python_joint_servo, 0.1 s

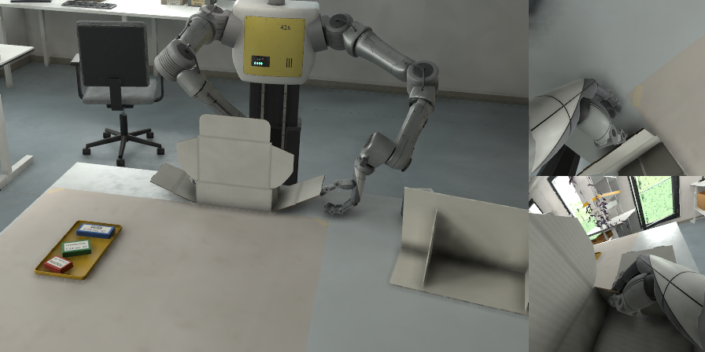R joints 84 27 -117 103 -140 102 43, 592 -188 55, 84 0 -55, -3 -100 -4, 0, tips 18 44 133, 24 58 135, 7 57 135, -11 56 131. L joints 58 59 -83 72 -60 50 -91, 637 212 42, -6 -90 -42, -13 -41 90, 34, tips 14 -25 134, 25 -77 135, 7 -71 135, -11 -76 131. Torso joints 846. Base. Camera 2406 124 975, -90 -5 -44, -8 100 3
right.servo_j([1.471, 0.476, -2.039, 1.799, -2.440, 1.772, 0.751])
right.gripper.move(0.000)
right.move_thumb(0.018, 0.044, 0.133)
right.move_index(0.024, 0.058, 0.135)
right.move_middle(0.007, 0.057, 0.135)
right.move_ring(-0.011, 0.056, 0.131)
left.servo_j([1.013, 1.024, -1.455, 1.254, -1.042, 0.877, -1.589])
left.gripper.move(0.034)
left.move_thumb(0.014, -0.025, 0.134)
left.move_index(0.025, -0.077, 0.135)
left.move_middle(0.007, -0.071, 0.135)
left.move_ring(-0.011, -0.076, 0.131)
torso.move(0.846)
base.move(0.000, 0.000, 0.000)

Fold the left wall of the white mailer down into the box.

right.servo_j([1.459, 0.461, -2.047, 1.788, -2.456, 1.784, 0.769])
right.move_thumb(0.021, 0.074, 0.118)
right.move_index(0.021, 0.039, 0.126)
right.move_middle(0.006, 0.048, 0.130)
right.move_ring(-0.011, 0.051, 0.129)
left.servo_j([1.025, 1.012, -1.461, 1.283, -0.988, 0.865, -1.594])
left.gripper.move(0.057)
left.move_thumb(0.012, -0.012, 0.134)
left.move_index(0.025, -0.088, 0.135)
left.move_middle(0.006, -0.092, 0.134)
left.move_ring(-0.011, -0.090, 0.131)
torso.move(0.844)
base.move(0.000, 0.000, -0.001)
